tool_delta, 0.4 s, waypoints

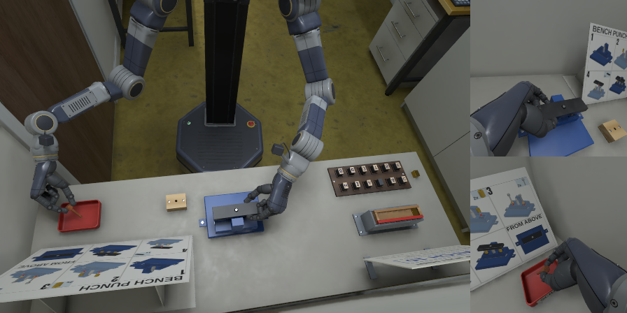R -410 834 268, 60 66 -45, -60 0 -80, 5, tips 16 32 124, 16 58 125, 7 46 63, -10 43 56, -22 42 51. L 100 809 268, -72 68 -9, -14 -1 99, 15, tips 15 -28 123, 15 -71 124, 6 -44 71, -10 -40 63, -21 -39 56. Base. Camera 900, 7 88 47, 100 -7 0

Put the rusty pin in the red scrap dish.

R484500514500500500495t501511497i502490496m500500500r500500500l500500500 L502497495501500500485t508450469i513558462m500500496r500500496l501499498 B500500500
